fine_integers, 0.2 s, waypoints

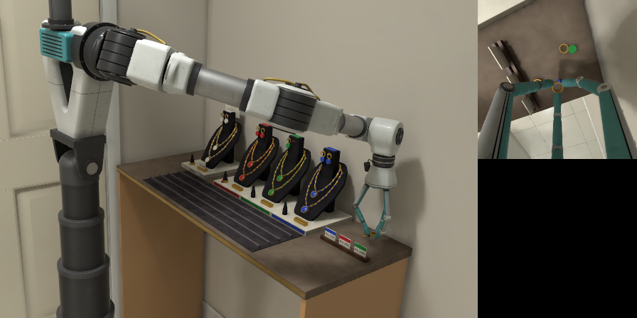R 613 -541 44, 0 0 -100, 52 -86 0, 17, tips 0 -14 199, 13 8 199, -13 8 199. Base. Camera -651 -1277 722, 66 68 -32, 72 -69 4
61333,-54150,4361,30224,8422,-21,1712,0,-1396,19916,1308,780,19943,-1350,800,19910,0,0,0

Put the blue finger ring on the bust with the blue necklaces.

59951,-47091,6783,26466,16939,-90,257,0,-747,19725,408,380,19643,-598,339,19651,-2,-30,0
